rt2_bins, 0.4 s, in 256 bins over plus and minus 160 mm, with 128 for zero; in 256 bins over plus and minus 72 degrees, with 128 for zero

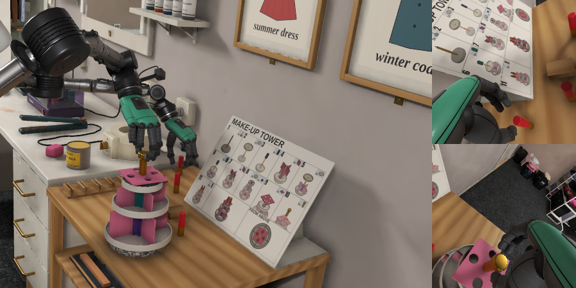R 516 -110 990, 1 0 -100, 28 -96 1, 36, tips 15 21 124, 23 73 125, 6 73 125, -10 41 66, -21 39 59. L 714 170 845, 0 0 -100, -67 74 0, 29, tips 15 -25 125, 24 -69 125, 6 -69 125, -10 -40 66, -22 -39 60. Base. Camera 171 -1254 1432, 40 86 -32, 92 -38 11

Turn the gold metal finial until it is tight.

0 128 128 128 128 128 128 174 128 130 128 128 126 128 128 124 128 128 128 128 128 128 128 128 128 128 128 128 128 177 128 128 128 128 128 128 128 128 128 128 128 128 128 128 128 128 128 128
